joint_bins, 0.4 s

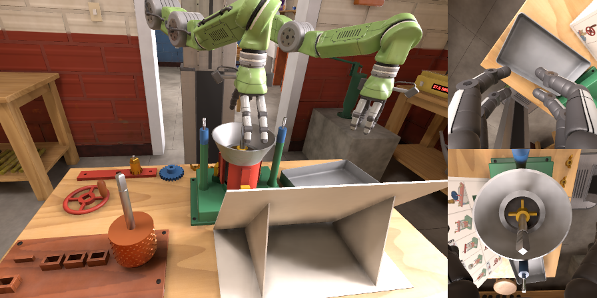R joints -29 13 53 41 129 136 -22, 526 47 249, 0 0 -100, -100 0 0, 126, tips 19 -101 127, 18 102 129, -18 102 129, -18 -102 129. L joints 31 -6 69 40 134 129 -127, 472 433 221, 0 0 -100, 65 -76 0, 34, tips 18 26 147, 18 -24 147, -18 -25 147, -18 25 147. Torso joints 796. Base. Camera 1051 -90 490, -85 14 -50, 13 99 5

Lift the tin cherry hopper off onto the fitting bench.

128 130 106 134 144 105 144 255 128 128 128 128 128 128 128 128 128 128 128 128 128 128 128 128 128 128 128 69 128 128 128 128 128 128 128 128 128 128 128 128 128 128 128 128
